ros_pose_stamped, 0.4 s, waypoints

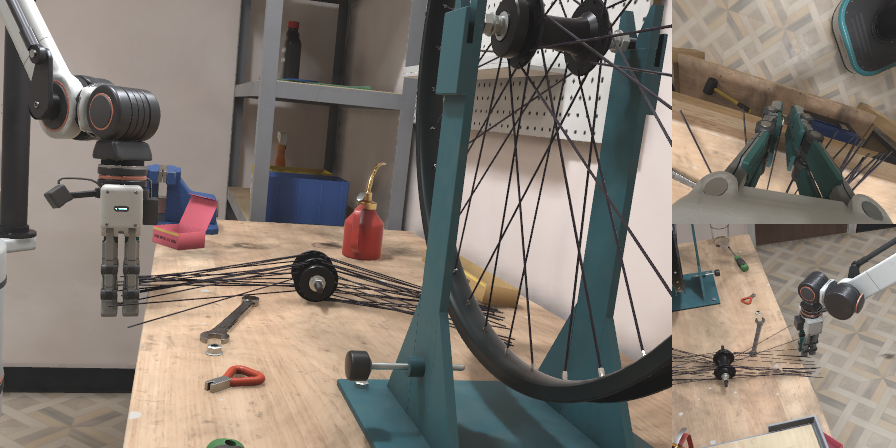R 566 -24 -3, 7 -2 -100, -75 66 -7, 13. Camera 1303 -673 275, -52 84 -15, 84 54 10
pose: {position: {x: 0.5662, y: -0.0242, z: -0.0035}, orientation: {x: -0.410, y: 0.911, z: -0.024, w: 0.027}}
gripper: {position: 0.0130}

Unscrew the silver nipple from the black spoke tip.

pose: {position: {x: 0.5706, y: -0.0264, z: -0.0035}, orientation: {x: -0.446, y: 0.863, z: 0.222, w: -0.083}}
